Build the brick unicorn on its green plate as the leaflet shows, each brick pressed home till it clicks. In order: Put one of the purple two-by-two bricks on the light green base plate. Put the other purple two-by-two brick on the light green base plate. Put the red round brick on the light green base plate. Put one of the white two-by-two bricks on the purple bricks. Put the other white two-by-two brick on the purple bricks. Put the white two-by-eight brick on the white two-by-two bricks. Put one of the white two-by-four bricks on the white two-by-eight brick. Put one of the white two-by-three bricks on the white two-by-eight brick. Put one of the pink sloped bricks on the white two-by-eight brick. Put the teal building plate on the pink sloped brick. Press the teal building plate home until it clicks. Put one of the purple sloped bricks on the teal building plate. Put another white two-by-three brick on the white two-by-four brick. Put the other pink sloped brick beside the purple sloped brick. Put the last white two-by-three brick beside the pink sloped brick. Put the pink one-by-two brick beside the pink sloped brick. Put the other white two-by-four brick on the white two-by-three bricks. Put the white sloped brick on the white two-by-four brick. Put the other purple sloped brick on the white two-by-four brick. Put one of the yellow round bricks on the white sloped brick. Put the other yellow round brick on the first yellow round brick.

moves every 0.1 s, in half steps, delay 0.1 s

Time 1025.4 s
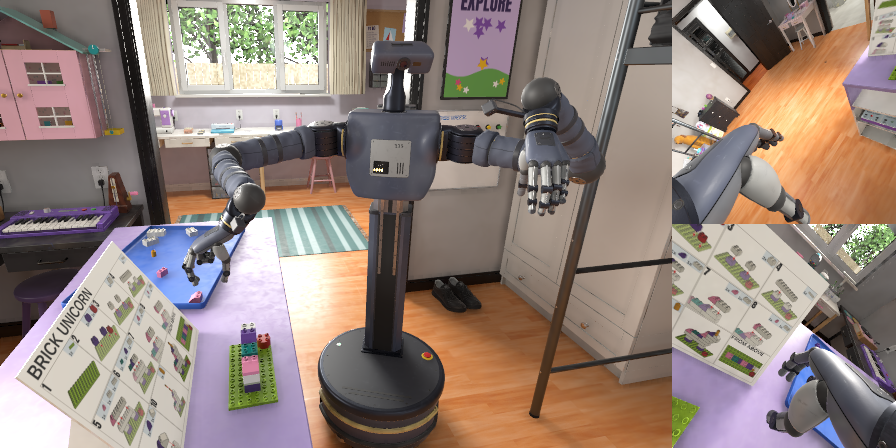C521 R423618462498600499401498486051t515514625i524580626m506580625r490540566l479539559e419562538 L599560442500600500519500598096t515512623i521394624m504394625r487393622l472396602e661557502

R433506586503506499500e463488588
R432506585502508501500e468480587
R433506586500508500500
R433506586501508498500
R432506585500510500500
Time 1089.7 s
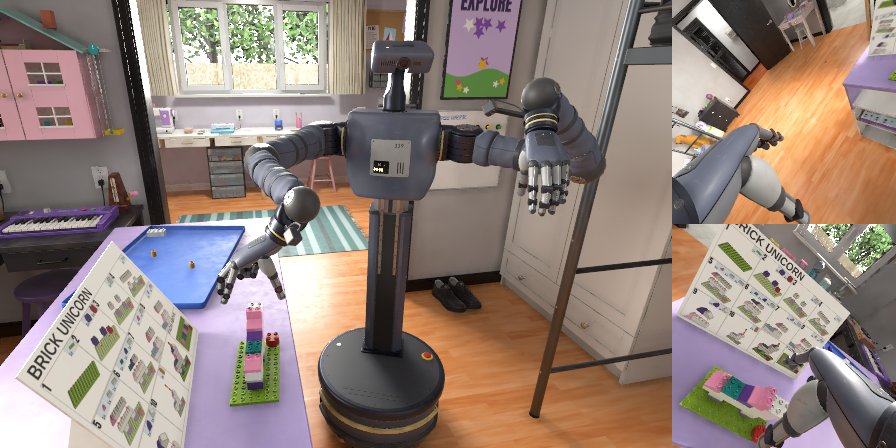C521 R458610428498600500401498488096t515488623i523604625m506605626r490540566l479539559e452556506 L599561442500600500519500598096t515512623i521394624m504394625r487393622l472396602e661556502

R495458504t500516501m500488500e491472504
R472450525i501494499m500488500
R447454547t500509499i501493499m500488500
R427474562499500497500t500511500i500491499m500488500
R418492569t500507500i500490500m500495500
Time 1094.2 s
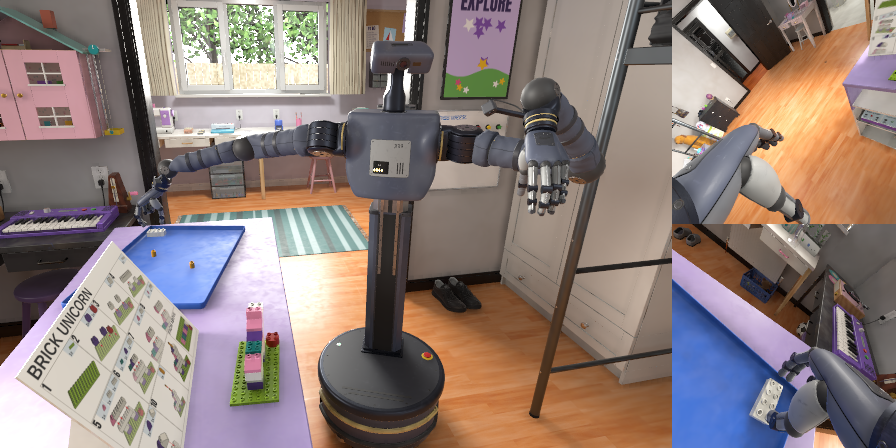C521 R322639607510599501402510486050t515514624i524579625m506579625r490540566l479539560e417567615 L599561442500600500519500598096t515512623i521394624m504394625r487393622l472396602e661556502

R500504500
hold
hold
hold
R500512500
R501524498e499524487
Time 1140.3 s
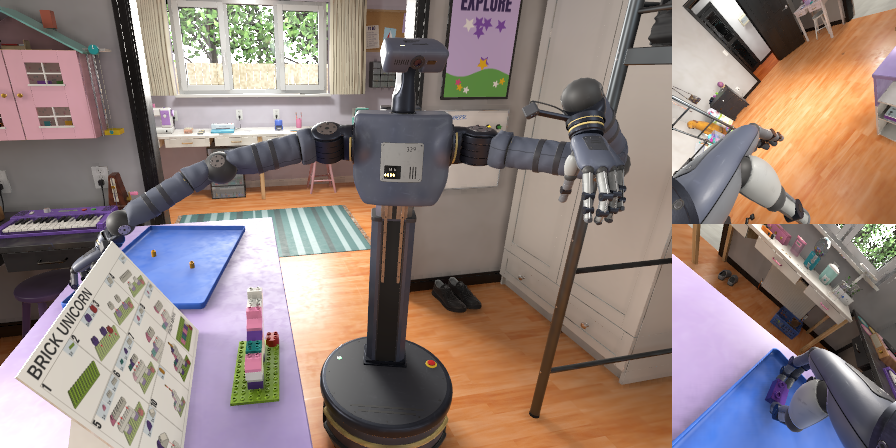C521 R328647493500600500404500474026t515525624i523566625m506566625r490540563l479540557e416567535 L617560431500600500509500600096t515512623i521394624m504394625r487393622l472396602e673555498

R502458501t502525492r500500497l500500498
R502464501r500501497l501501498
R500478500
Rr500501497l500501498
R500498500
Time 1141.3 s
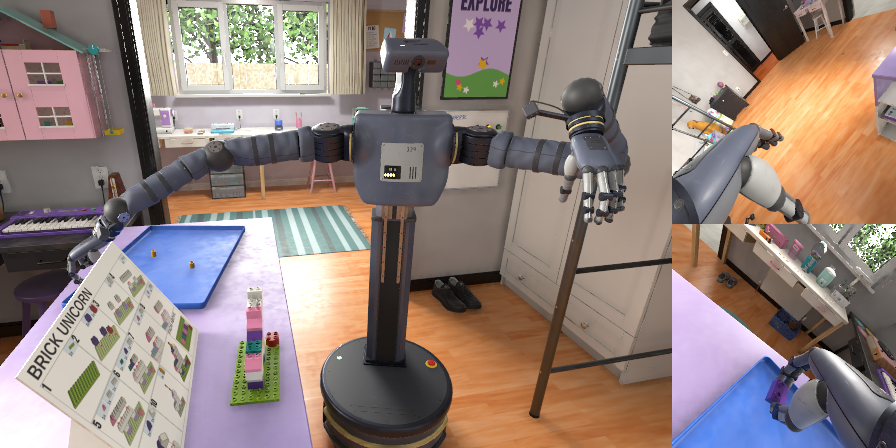C521 R328638493500600500404500473026t515525624i523566625m507566625r490542556l478542551e413560541 L618560431500600500509500600096t515512623i521394624m504394625r487393622l472396602e673555498

R538464496500478500500
R555466495500468500500
R563470495500464500500
R564474493498462499500
R565478492498462499500
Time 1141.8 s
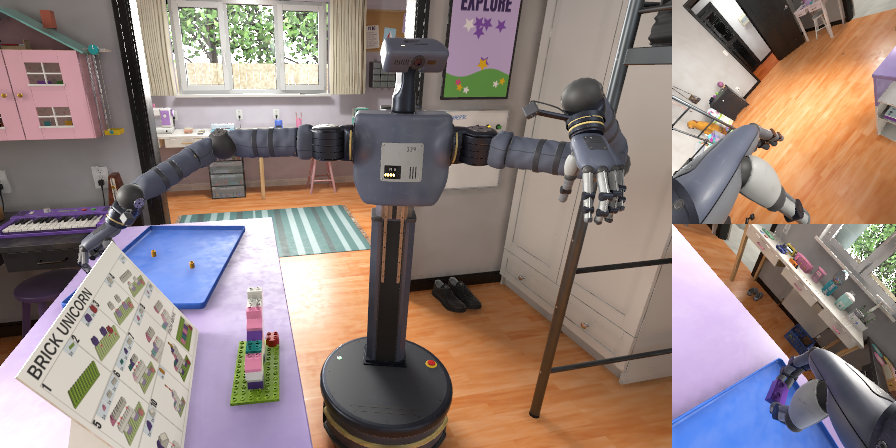C521 R341629491500600500414500449026t515525624i523566625m507566625r490542556l478542551e412554559 L618560431500600500509500600096t515512623i521394624m504394625r487393622l472396602e673555498

R565478492501462498500
R564478493501462498500e510508547
R564480493499462497500
R565480494499462497500
R564480493501462498500
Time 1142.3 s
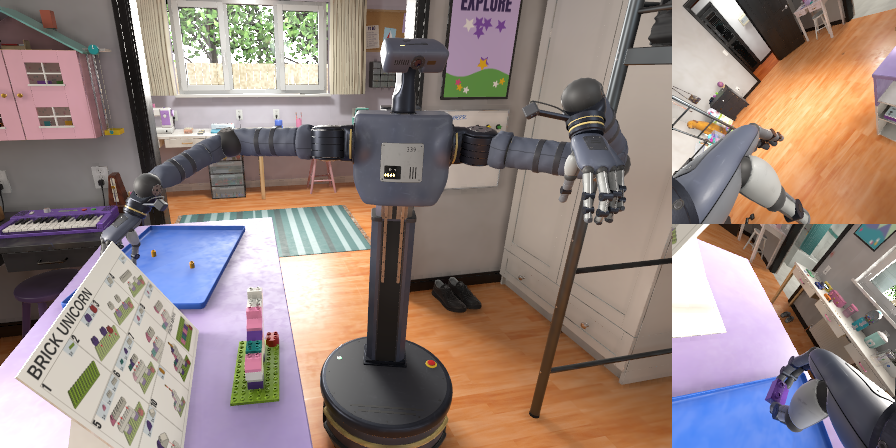C521 R359623489500600500438500421026t515525624i523566625m507566625r490542556l478542551e414555573 L618560431500600500509500600096t515512623i521394624m504394625r487393622l472396602e673555498

R565480492501464498500
R563480490500464500500
R561480489500462500500
R561480489499462497500e504512509
R561482487499462497500
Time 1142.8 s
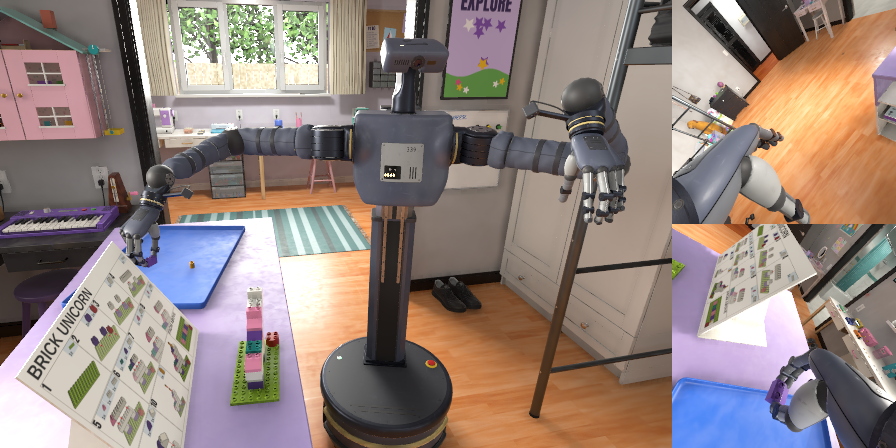C521 R377617486499600501470500405026t515525624i523566625m507566625r490542556l478542551e415555580 L618560431500600500509500600096t515512623i521394624m504394625r487393622l472396602e673555498

R560482484501464498500
R558482483501464498500
R558484480501462498500
R556484479500462500500
R556484479500464500500
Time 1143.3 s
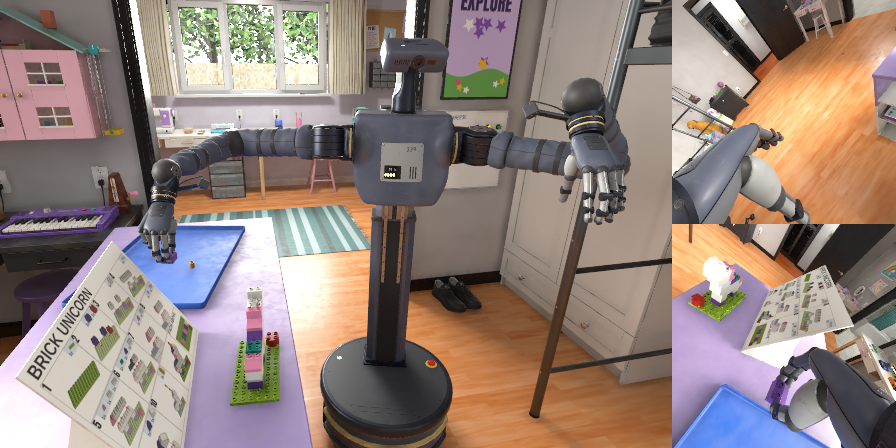C521 R393613481500600501506501400026t515525624i523566625m507566625r490542556l478542551e415557579 L618560431500600500509500600096t515512623i521394624m504394625r487393622l472396602e673555498

R556484476501464498500
R555486473501462498500
R553486472501462498500
R554486471499464497500
R554488468498464499500
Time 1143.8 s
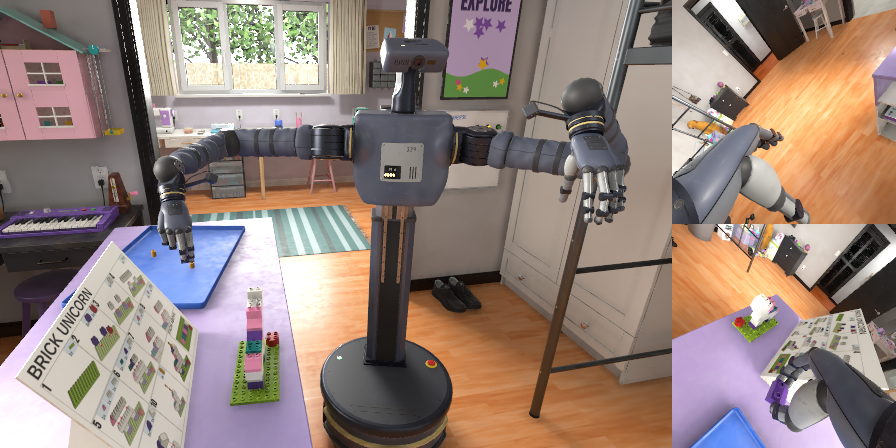C521 R409608474500600501541501409026t515525624i523566625m507566625r490542556l478542551e413555572 L618560431500600500509500600096t515512623i521394624m504394625r487393622l472396602e673555498

R552488467500464500500
R550488466501464498500
R549490465501462498500
R550490463500462500500
R549490460500464500500
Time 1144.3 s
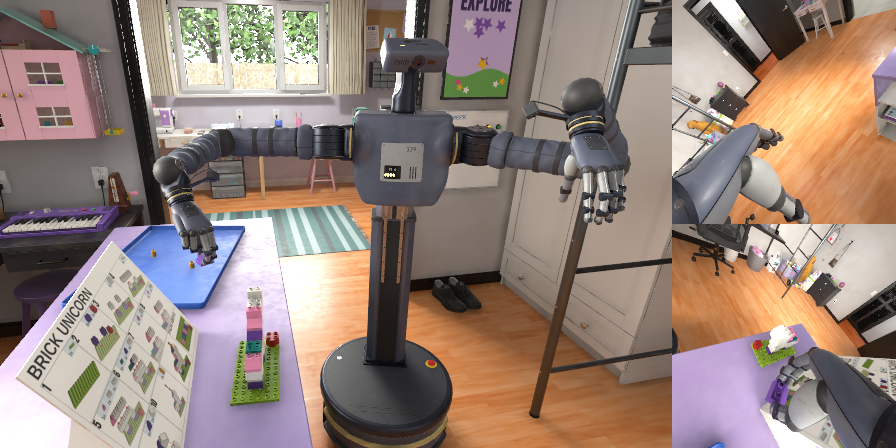C521 R423605464500600501570501429026t515525624i523566625m507566625r490542556l478542551e412552558 L618560431500600500509500600096t515512623i521394624m504394625r487393622l472396602e673555498

R549492460501464498500t501525492i499488497r499501499
R547492459501464498500e511482431
R547490459500464500500
R547490456500464500500
R549492457500462500500
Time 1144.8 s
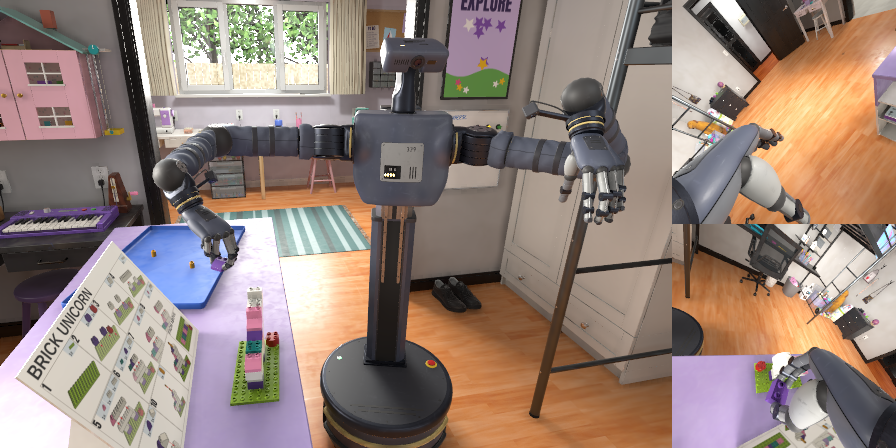C521 R436603453500600502591501458026t514525624i524566625m507566625r489543556l478542551e413548539 L618560431500600500509500600096t515512623i521394624m504394625r487393622l472396602e673555498

R547492459500462500500
R547494459500464500500
R549496457498464499500
R549500457500464500500e542490423
R546506458500464500500
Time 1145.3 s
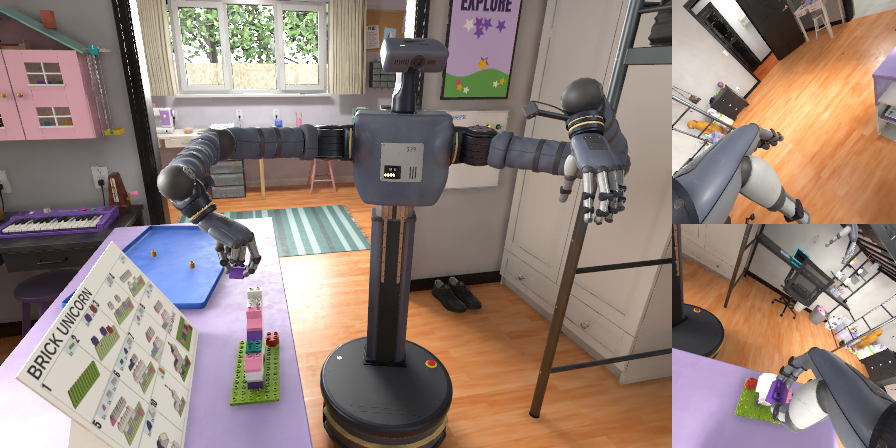C521 R449601441500600501600500493026t514525624i524566625m507566625r489543556l478542551e421547518 L618560431500600500509500600096t515512623i521394624m504394625r487393622l472396602e673555498

R540520464500468500500
R531538474500476500500
R516538486500488500500
R503532495500496500500
R500522500
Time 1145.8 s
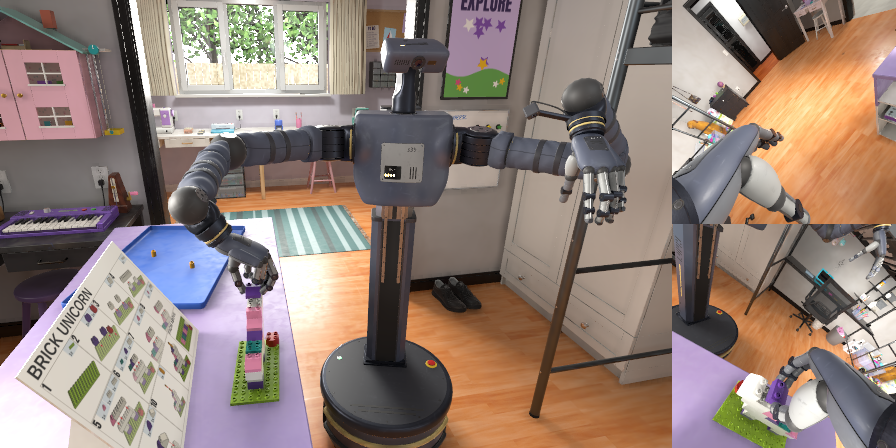C521 R458609433500600502599500515026t514525624i524566625m507566625r489543556l478542551e431549502 L618561431500600500509500600096t515512623i521394624m504394625r487393622l472396602e673555498

R499514502
R499506502
R500502500
hold
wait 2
R500502504500502500500
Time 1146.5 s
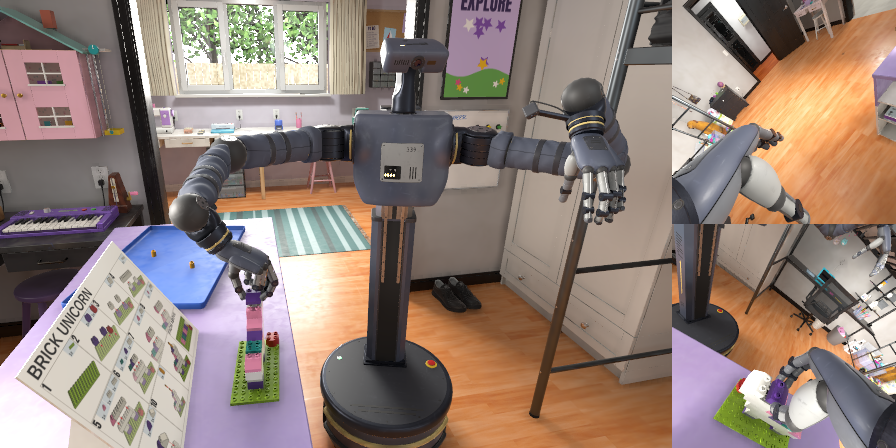C521 R457612433500600501599500515026t514525624i524566625m507566625r489543556l478542551e432551502 L618560431500600500509500600096t515512623i521394624m504394625r487393622l472396602e673555498

R500504507
R500504507500502500500
R500504504
R500504504t503525492
R500502504
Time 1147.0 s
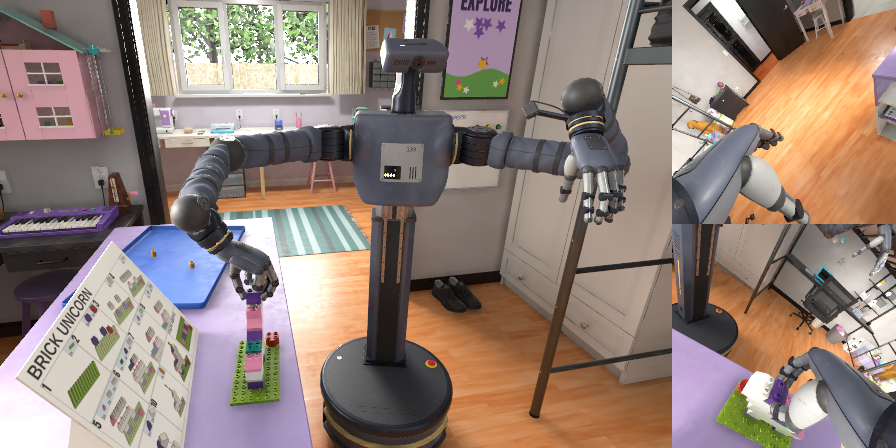C521 R457613434500600501599500513026t514525624i524566625m507566625r489543556l478542551e430551503 L618560431500600500509500600096t515512623i521394624m504394625r487393622l472396602e673555498

R499502502
R498502499
hold
R501500498
R503502499
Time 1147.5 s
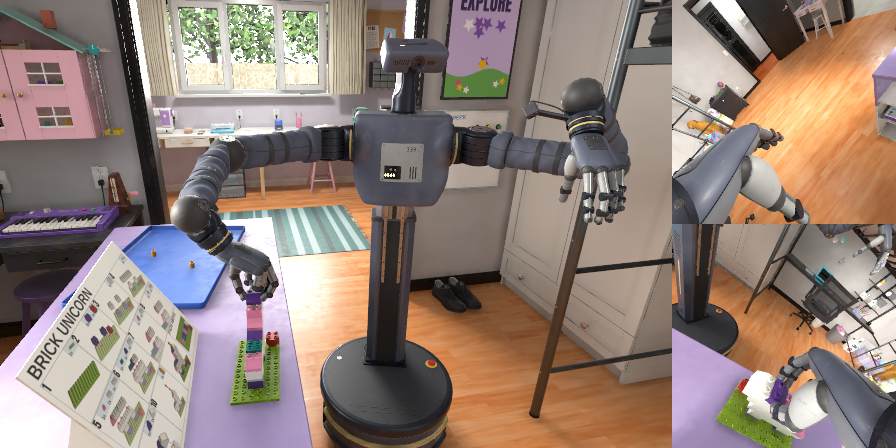C521 R457613435500600501599500513026t515525624i524566625m507566625r489543556l478542551e430551503 L618560431500600500509500600096t515512623i521394624m504394625r487393622l472396602e673555498

R503502502
R502502501
R498504499
R498510499
R498516499
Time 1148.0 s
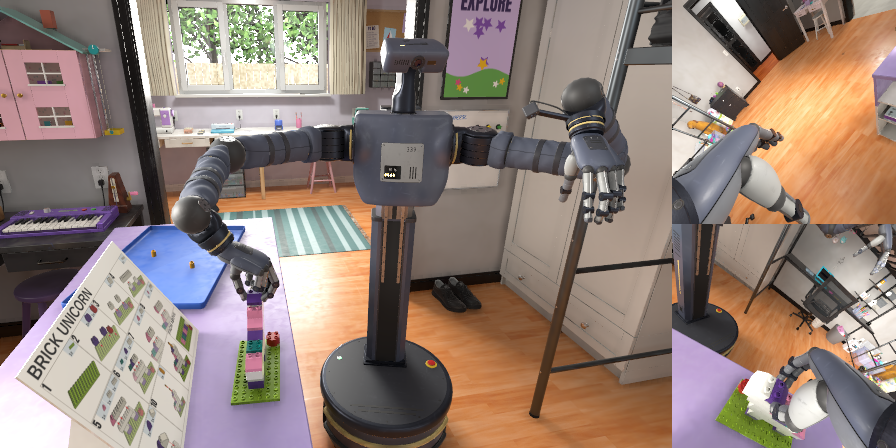C521 R458613435500600501599500513026t515525624i524566625m507566625r489543556l478542551e430551503 L618560431500600500509500600096t515512623i521394624m504394625r487393622l472396602e673555498

R499518497
R498520496
hold
hold
R498508499
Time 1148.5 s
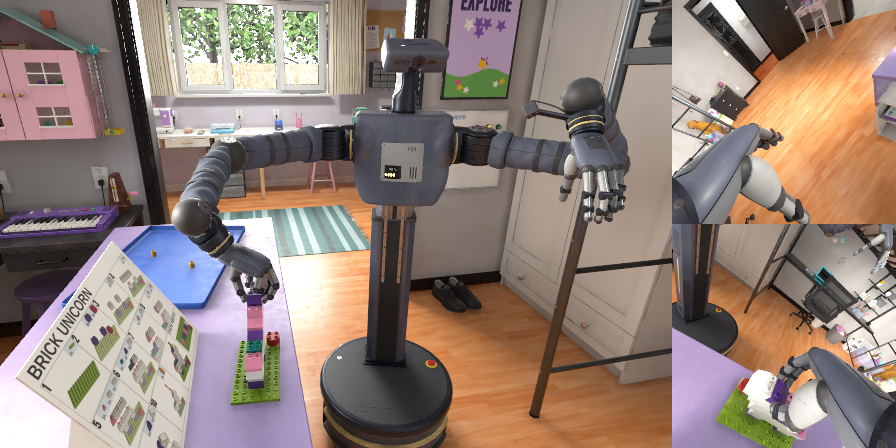C521 R458614435500600501599500513026t515525624i524566625m507566625r489543556l478542551e431552503 L618560431500600500509500600096t515512623i521394624m504394625r487393622l472396602e673555498

R497500501e497492501
R498500499 Le496506495
hold
hold
R500500500
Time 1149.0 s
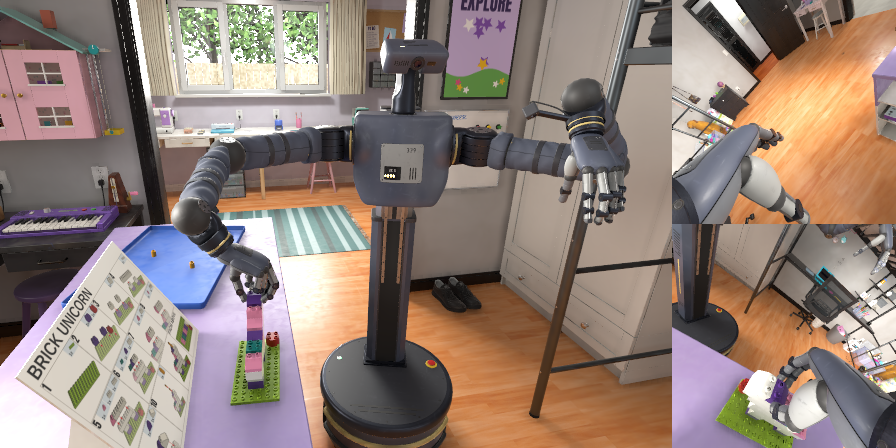C521 R458614435500600501599500513026t515525624i524566625m507566625r489543556l478542551e430552503 L618560431500600500509500600096t515512623i521394624m504394625r487393622l472396602e673556497

Rt501519495i499490498m499491497
Rt500507499i500497499m500497499
R500498500t500499500i500501500m500501500
Rt500498500i500502500m500502500
R500498500t500497500i500503500m500503500
R500496500t500497500i500504500m500504500
R500490500t500494500i500507500m500507500r500498504l500498504
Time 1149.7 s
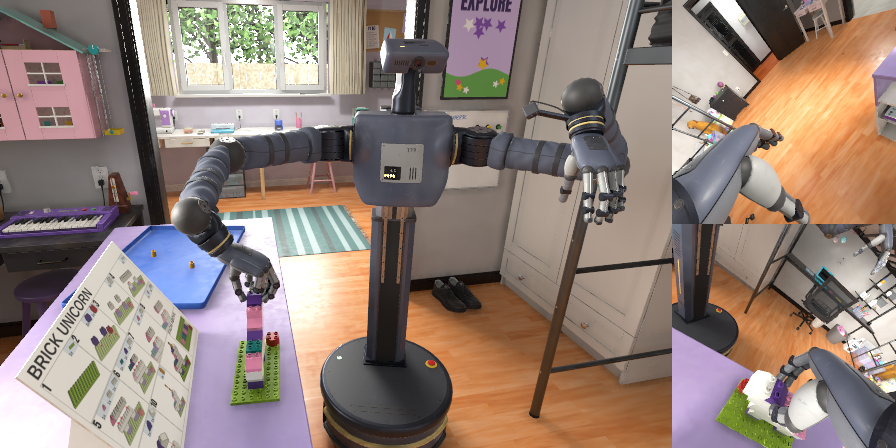C521 R458614435500600501599500513033t515522624i524569626m507570625r489543556l478542551e430552503 L618560431500600500509500600096t515512623i521394624m504394625r487393622l472396602e673556497

R499474502t500496500r500499504l500499503e499480502
R496460507500502500500r500498507l501498505
R479456529500512500500l501500503
R459466557500522500500r500501503l500500503
R444486576500528500500r500500502l500500502
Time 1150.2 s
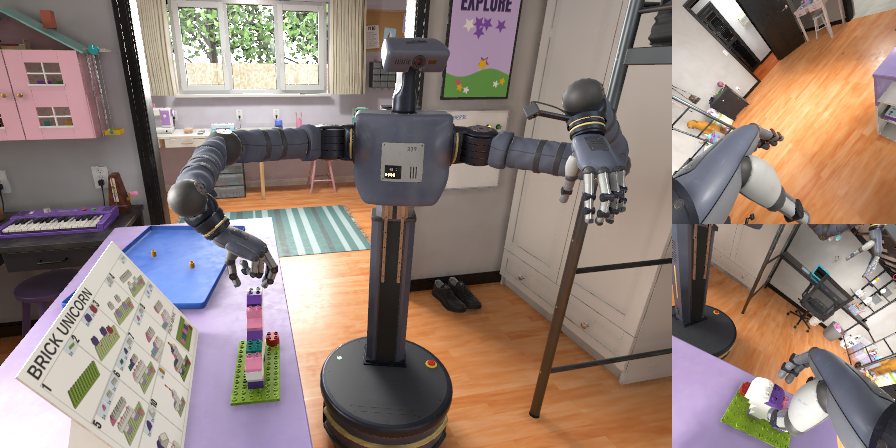C521 R454605439499600502600500507043t515517624i524576626m507576625r490540563l478540556e427547507 L618561431500600500509500600096t515512623i521394624m504394625r487393622l472396602e673555497

R437508583500530500500r500500502
R439520584500532500500l501500501
R440522583500532500500r500500501l501500501
R440522583500532500500
R439524584500532500500l500499501
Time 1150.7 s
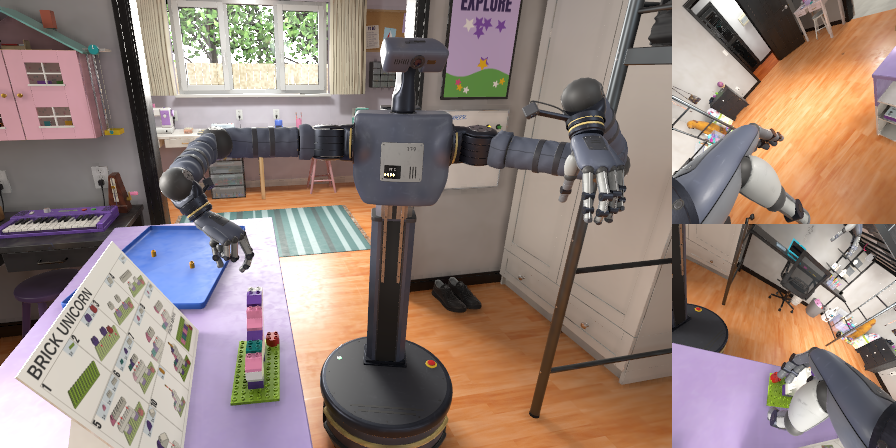C521 R438608462500600501597501477044t515517624i524576626m507576625r490541565l479540559e414550538 L618560431500600500509500600096t515512623i521394624m504394625r487393622l472396602e673556497

R439524584500532500500
R439524584500532500500
R440524583500532500500e512520600
R440524583500532500500
R440522583500532500500
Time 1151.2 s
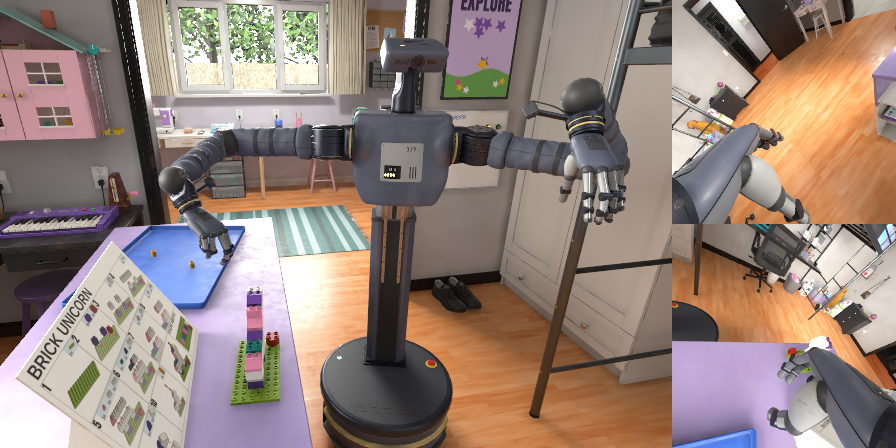C521 R421615486500600500586500448044t515517624i524576626m507576625r490541566l478539559e413554568 L618561431500600500509500600096t515512623i521394624m504394625r487393622l472396602e673556497

R439524584500532500500
R440524583500532500500
R440524583500532500500e530512572
R440524583500530500500e533518566
R440524583500530500500e533512559
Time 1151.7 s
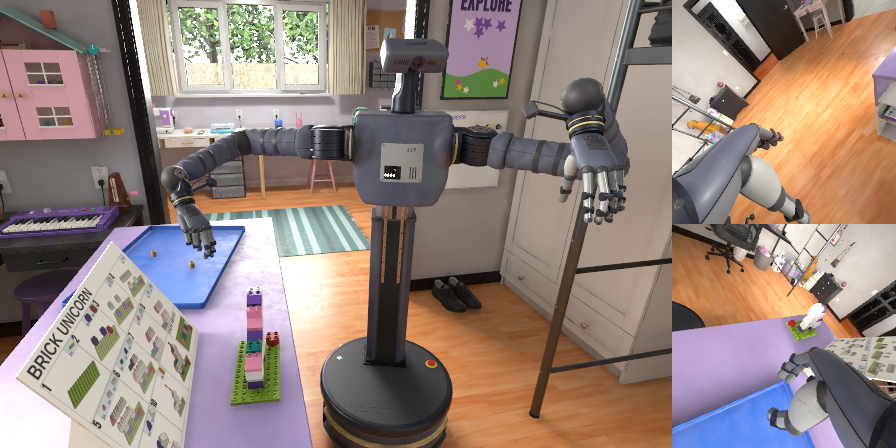C521 R404622509500600500565500424044t515517624i524576626m507576625r490541566l478539559e420558591 L618560431500600500509500600096t515512623i521394624m504394625r487393622l472396602e673556497

R437524583502532501500e532508551
R437526583502532501500e530506545
R441530581500532500500e525512535
R446536577500530500500e522514528
R457542560500522500500
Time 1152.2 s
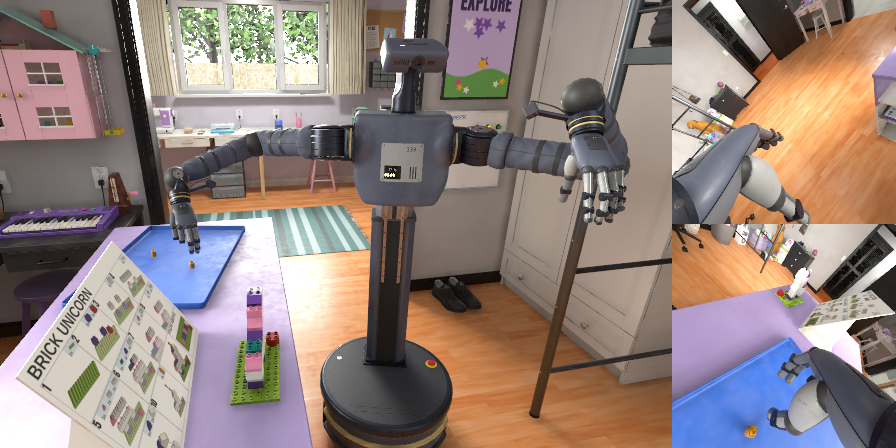C521 R388629532501600500539500408044t515517624i524576626m507576625r490541566l478539559e429561605 L618560431500600500509500600096t515512623i521394624m504394625r487393622l472396602e673556497

R470546540502516501500
R484538518
R495528504
R500516500
R502510501
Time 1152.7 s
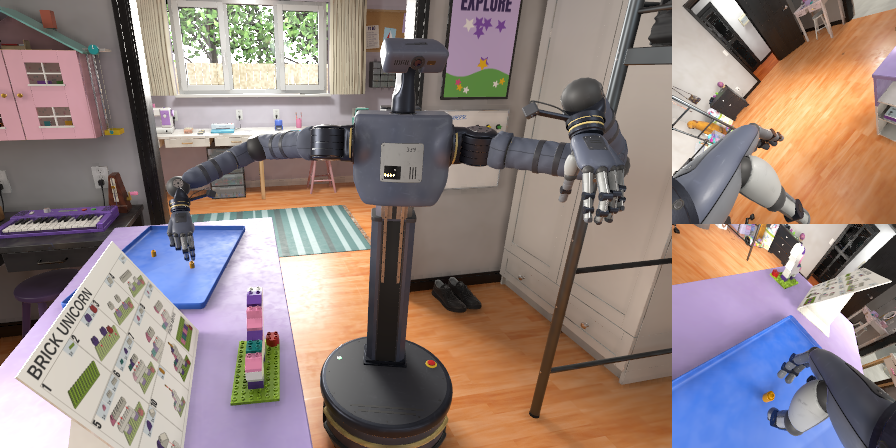C521 R382640540500600500530500405044t515517624i524576626m507576625r490541566l478539559e430565606 L618560431500600500509500600096t515512623i521394624m504394625r487393622l472396602e673556497

hold
hold
hold
R500516500t500505500i500494500m500495500
R500532500
R498530499t500505500i500494500m500495500
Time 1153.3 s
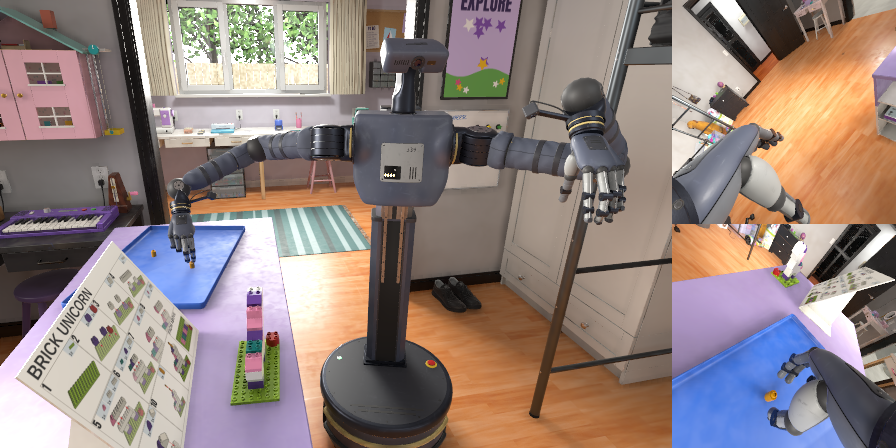C521 R382642540500600501530501405041t515518624i524574626m507575625r490541566l478539559e430567606 L618560431500600500509500600096t515512623i521394624m504394625r487393622l472396602e673556497

R500522500t500505500i500494500m500495500
R502512501t500504500i500494500m500495500
Rt500505500i500494500m500495500
Rt500505500i500494500m500495500
Rt500505500i500494500m500495500
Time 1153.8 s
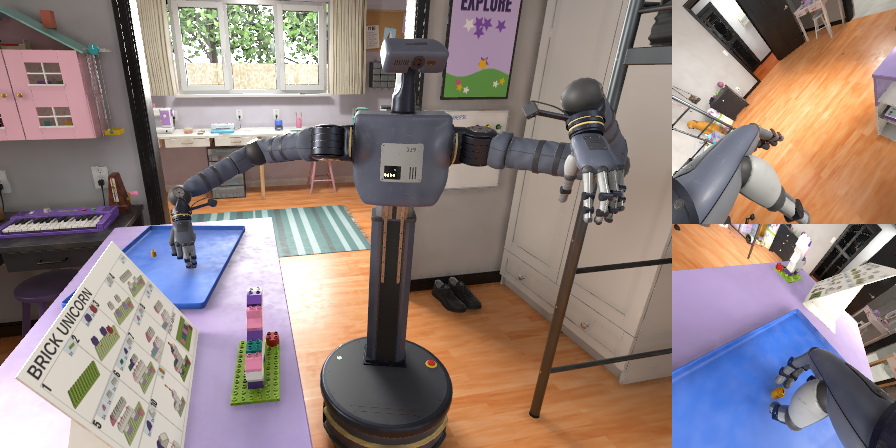C521 R382647540500600500530500405024t515526625i524564626m507566625r490541566l478539559e430569604 L618560431500600500509500600096t515512623i521394624m504394625r487393622l472396602e673556497

Rt500505500i500494500m500494500
Rt500505500i500493500m500494500
Rt500505500i499493500m500494500
Rt500501500i499496500m500494500
Rt500506498i499496498m499498498
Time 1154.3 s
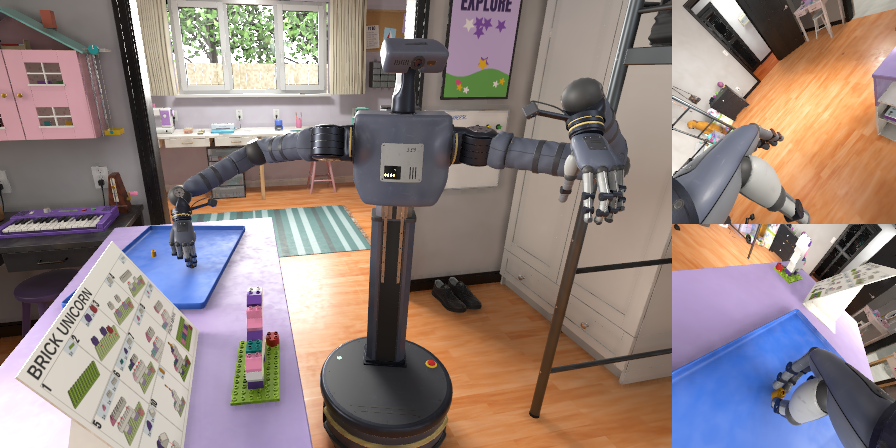C521 R382647540500600500530500405010t515532625i524555627m507558626r490541566l478539559e430569604 L618560431500600500509500600096t515512623i521394624m504394625r487393622l472396602e673556497

Rt501513496i499494497m499496497r500500498l501500498
Rt502520493i498492496m499494496r500500497
Rl501501497
Ri498491497m500491496r500500497
R500498500r500500497l501501498
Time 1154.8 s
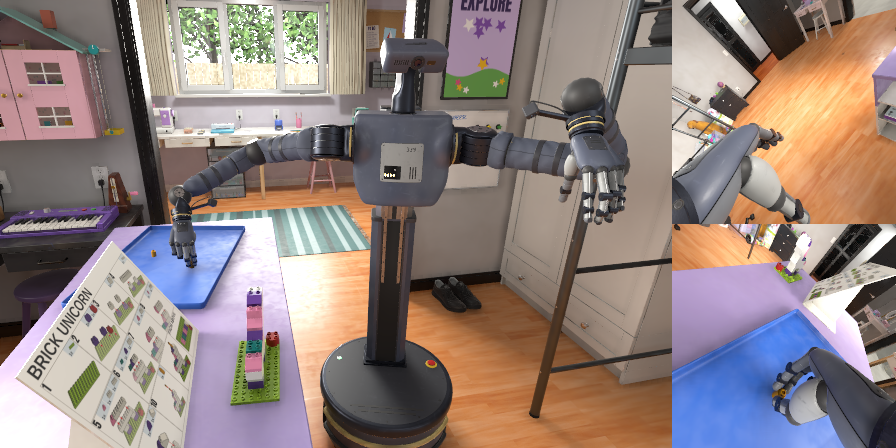C521 R382647540500600501530500405006t515534624i524554626m506557625r490541563l479539557e430569604 L618560431500600500509500600096t515512623i521394624m504394625r487393622l472396602e673556497

R500490500l500500498
R500482500r500500497l500500498
R500468500
R500460500r500501497l500501498
R500466500
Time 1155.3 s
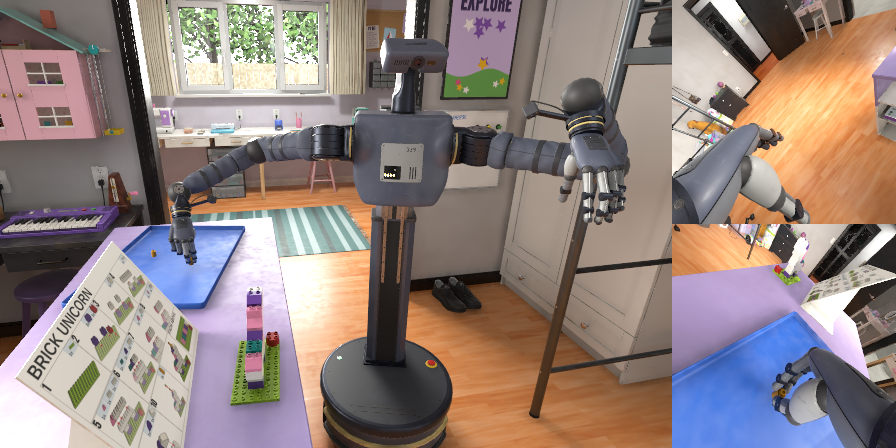C521 R382643540500600501530500405006t515534624i525553626m507557625r490540559l479540554e430567605 L617560431500600500509500600096t515512623i521394624m504394625r487393622l472396602e673556497

R500478500
R500488500r500501498l500501499
hold
hold
hold
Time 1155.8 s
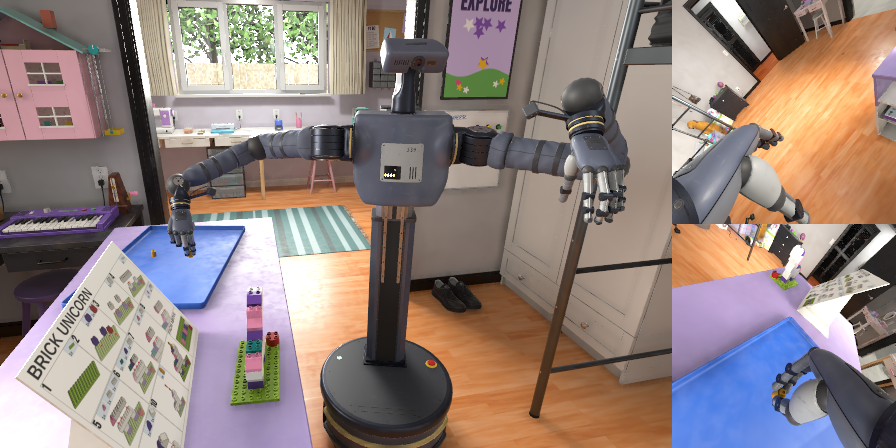C521 R382637540500600501530500405006t515534624i525553626m507557625r490542556l478542551e431565607 L618560431500600500509500600096t515512623i521394624m504394625r487393622l472396602e673556497

R506484490500502500500
R518466476
R535456456497504501500
R553454436498508499500
R560456424500508500500
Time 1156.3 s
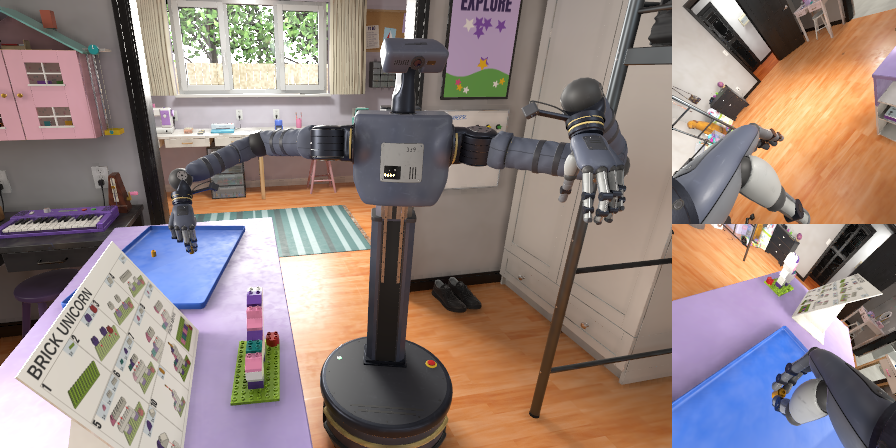C521 R388630533500600500528500404006t515534624i525553626m507557625r490542556l478542551e431562608 L617560431500600500509500600096t515512623i521394624m504394625r487393622l472396602e673556497

R561462420500508500500
R562464418498508499500
R563464419498508499500
R565464420498510499500
R563466419498512499500
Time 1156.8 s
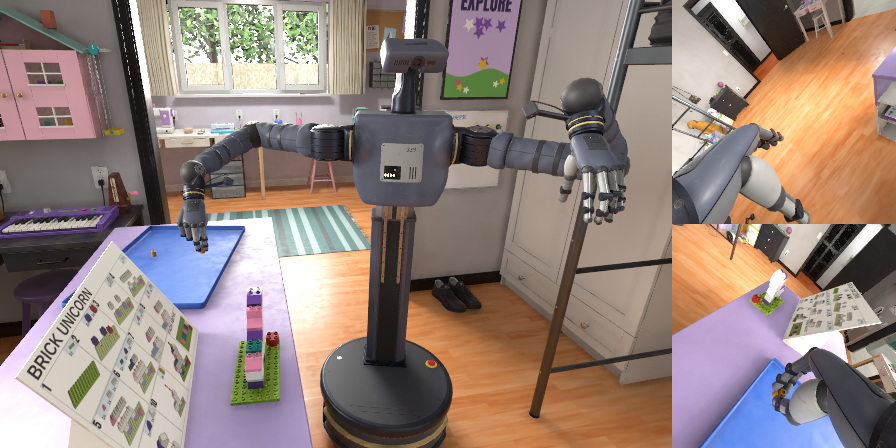C521 R405619510500600500520500402006t515534624i525553626m507557625r490542556l478542551e428553605 L618560431500600500509500600096t515512623i521394624m504394625r487393622l472396602e673556497

R563466419498512499500
R564466418498514499500e472486454
R564468418498516499500e471494448
R563468419498518499500e470502436
R563468419498520499500
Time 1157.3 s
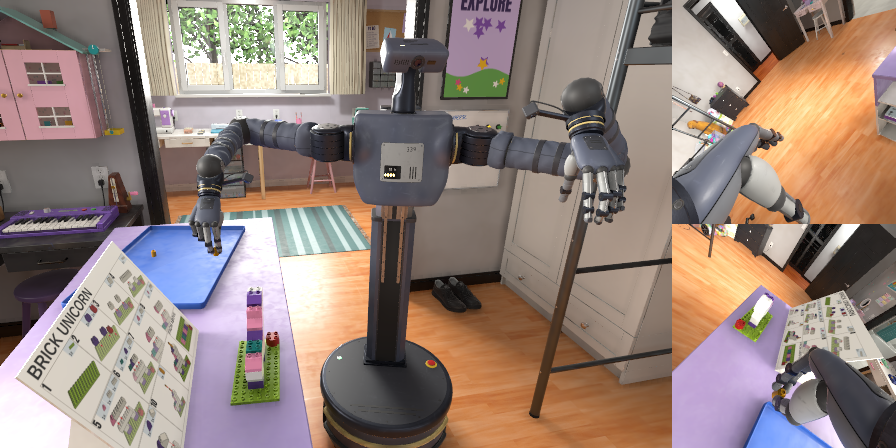C521 R423610487500600499507499400006t515534624i525553626m507557625r490542556l478542551e420548592 L618560431500600500509500600096t515512623i521394624m504394625r487393622l472396602e673556497

R564468418498520499500
R564470418498522499500
R564470418498524499500
R564470418498526499500
R565472416498526499500
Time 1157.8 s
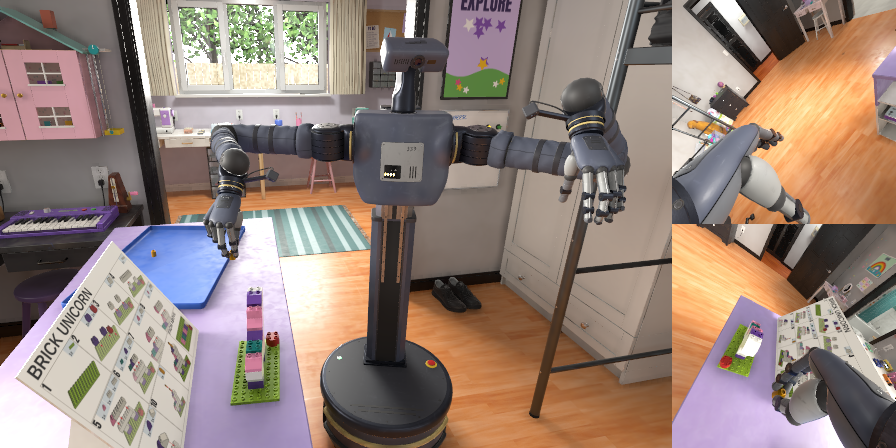C521 R438602466501600497489498401006t515534624i525553626m507557625r490542556l478542551e413551567 L618560431500600500509500600096t515512623i521394624m504394625r487393622l472396602e673555497

R565476416500526500500
R563484419500526500500
R556506431498522499500
R543528447498516499500
R522536473
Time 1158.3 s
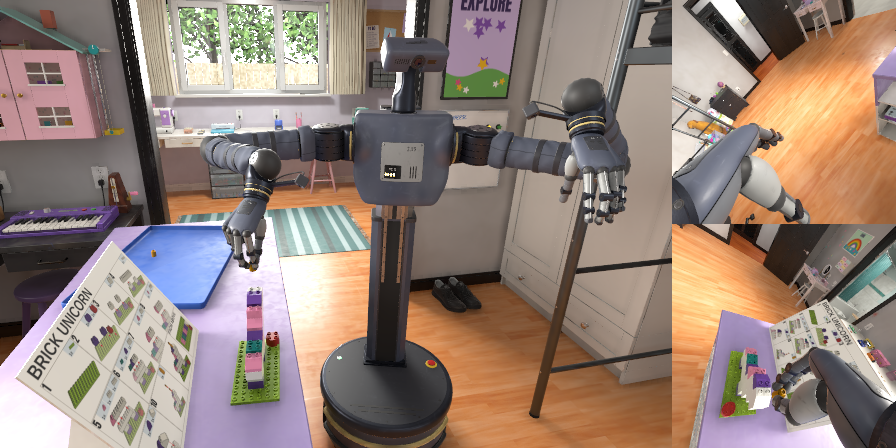C521 R457599443501600497464497407006t515534624i525553626m507557625r490542556l478542551e415554534 L618561431500600500509500600096t515512623i521394624m504394625r487393622l472396602e673555497

R506532494500502500500t503516495i496491496m499490495r500501500
R499522502
R499514502
hold
R500502500
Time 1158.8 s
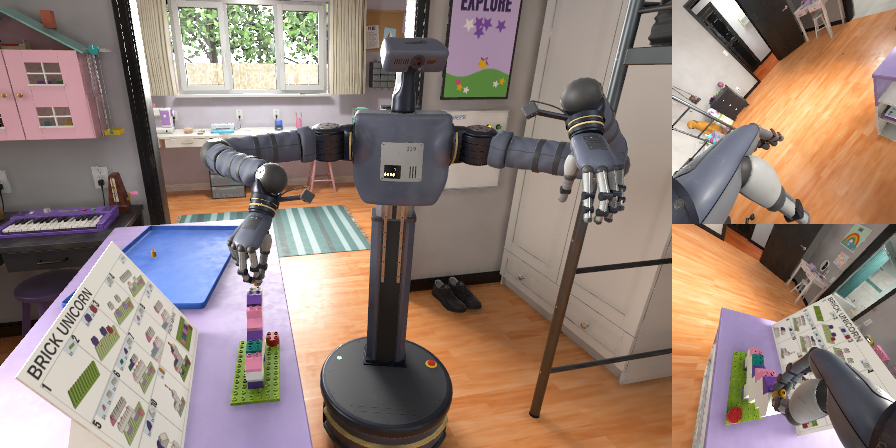C521 R458606440501600497462497408006t515534624i523553626m506557625r490543556l478542551e416557528 L617560431500600500509500600096t515512623i521394624m504394625r487393622l472396602e673555497

hold
hold
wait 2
R500504500502498501500
R500508500503498502500
R502508501t502517494
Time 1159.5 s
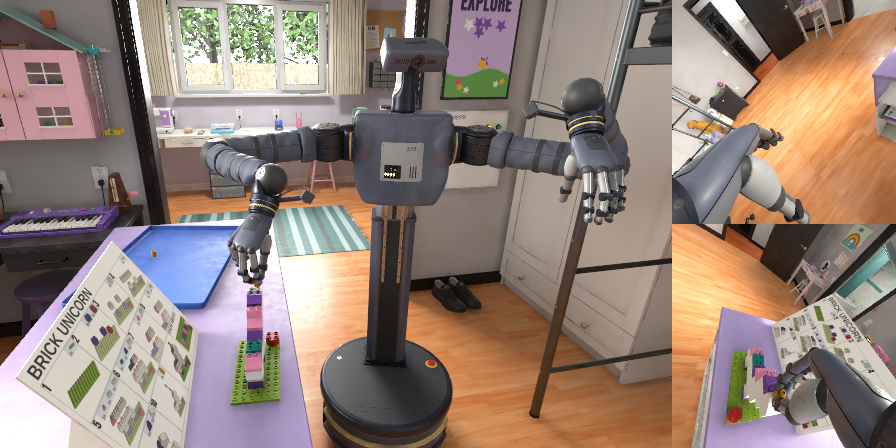C521 R458606440501600497463498407006t515534624i523553626m506557625r490543556l478542551e416557528 L618560431500600500509500600096t515512623i521394624m504394625r487393622l472396602e673555497

R502506501
R500504500
hold
hold
hold
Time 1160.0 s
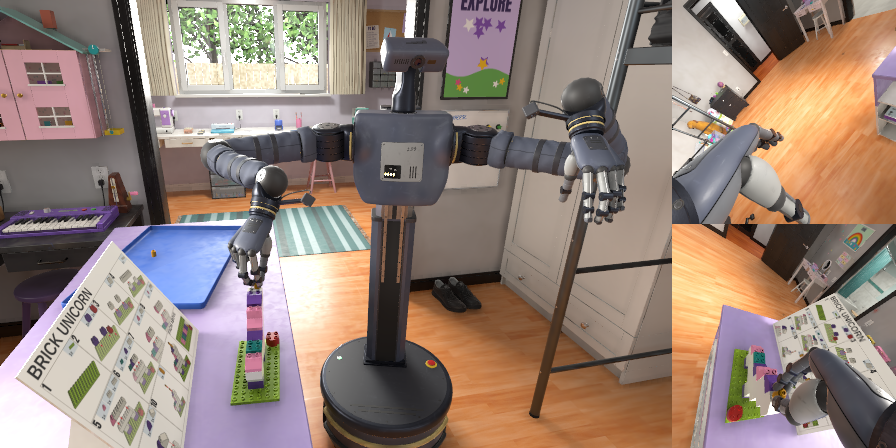C521 R458607440500600498463498407006t515534624i523553626m506557625r490543556l478542551e417557528 L618560431500600500509500600096t515512623i521394624m504394625r487393622l472396602e673555497

R503500499
hold
R503500499
R503500499
hold
